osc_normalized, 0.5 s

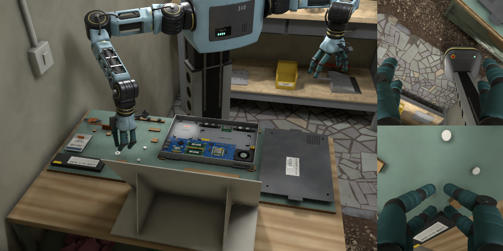R 350 -531 61, 3 -18 -98, 99 17 0, 10, tips 18 -13 131, 19 12 131, -19 13 131, -19 -13 131. L 415 268 219, 0 0 -100, 0 -100 0, 112, tips 19 66 131, 19 -66 131, -19 -66 131, -19 66 131. Base. Camera 1407 -665 925, -75 27 -60, 36 93 -3

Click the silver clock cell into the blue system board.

[-0.067, -0.165, -0.044, 0.044, 0.002, -0.190, 0.82, 0.000, 0.000, 0.000, 0.000, 0.000, 0.000, 0.000, 0.000, 0.000, 0.000, 0.000, 0.000, 0.000, -0.002, 0.000, 0.000, 0.000, 0.000, -1.00, 0.000, 0.000, 0.000, 0.000, 0.000, 0.000, 0.000, 0.000, 0.000, 0.000, 0.000, 0.000, 0.000, 0.000, 0.000]
